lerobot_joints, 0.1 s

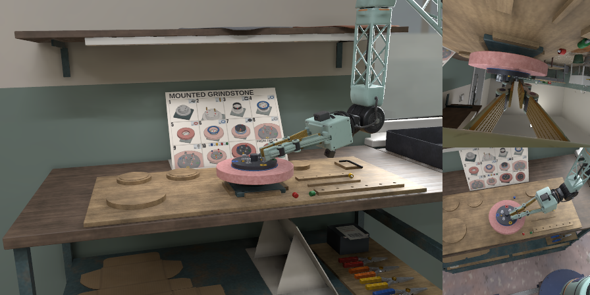R joints -3 48 129 83 78 4, 560 352 120, -15 97 -21, -99 -15 0, 12. Torso joints 25. Base. Camera -510 732 381, 95 -21 -21, -23 -97 -3
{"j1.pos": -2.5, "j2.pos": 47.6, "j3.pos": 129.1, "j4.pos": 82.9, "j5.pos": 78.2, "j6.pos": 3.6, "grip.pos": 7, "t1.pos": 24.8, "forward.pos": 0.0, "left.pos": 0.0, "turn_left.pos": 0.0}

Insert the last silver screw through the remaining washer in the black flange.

{"j1.pos": -2.5, "j2.pos": 47.6, "j3.pos": 129.1, "j4.pos": 82.9, "j5.pos": 78.2, "j6.pos": 3.5, "grip.pos": 15, "t1.pos": 24.7, "forward.pos": 0.0, "left.pos": -0.1, "turn_left.pos": 0.0}
